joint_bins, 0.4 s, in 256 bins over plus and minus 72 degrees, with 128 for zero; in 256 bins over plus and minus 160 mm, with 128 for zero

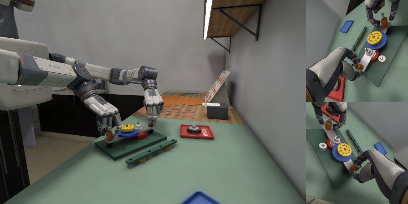R joints 91 33 -101 119 48 -84 98, 511 -75 891, 0 0 -100, 99 -10 0, 30, tips 15 24 124, 24 70 125, 6 68 125, -10 42 58, -22 41 52. L joints 73 33 -72 81 87 -61 -24, 628 88 891, 2 3 -100, -41 91 1, 30, tips 15 -23 125, 24 -68 126, 6 -68 126, -10 -41 58, -22 -41 52. Torso joints 638. Base. Camera 781 -603 1121, -20 96 -20, 98 20 0

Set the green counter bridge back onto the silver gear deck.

129 128 129 128 129 128 128 93 128 129 128 128 127 128 128 128 128 128 128 131 129 127 131 129 128 128 128 128 127 128 92 128 127 128 128 128 128 128 129 128 128 128 131 128 129 130 128 128 128 128
